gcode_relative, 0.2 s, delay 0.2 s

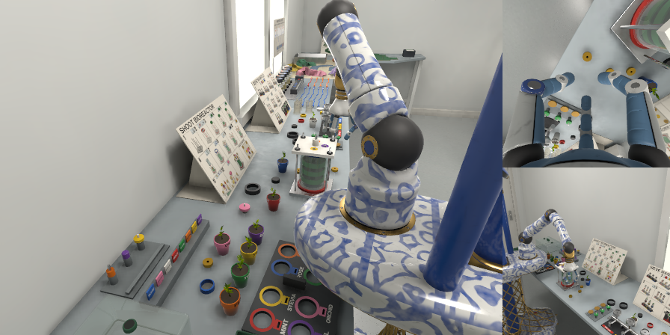R 246 -484 152, 0 0 -100, 95 30 0, 42, tips 0 -29 146, 25 14 147, -25 14 146. Base. Camera 60 607 602, 40 -78 -48, -89 -45 -2

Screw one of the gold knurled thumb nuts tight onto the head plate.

G91 G1 X0.1 Y0.3 Z-21.9 A0.0 B0.0 C0.0 S42.1
